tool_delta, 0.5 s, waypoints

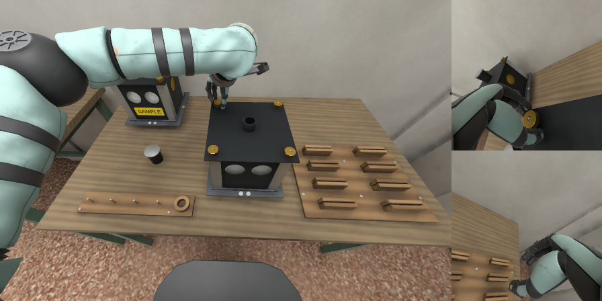R 427 179 253, 0 100 0, 60 0 80, 36, tips 12 15 104, 17 64 105, 4 64 105. L -25 303 411, 0 100 0, 54 0 -84, 34, tips 13 -16 105, 18 -65 105, 3 -62 105. Base. Head 2 42. Camera 1300, -1 80 60, 100 1 0

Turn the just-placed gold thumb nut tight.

R500499499500500501499t500499500i501500500m499500500 L499498501500500500499t500500500i500502500m500500500 B500500501 E501500
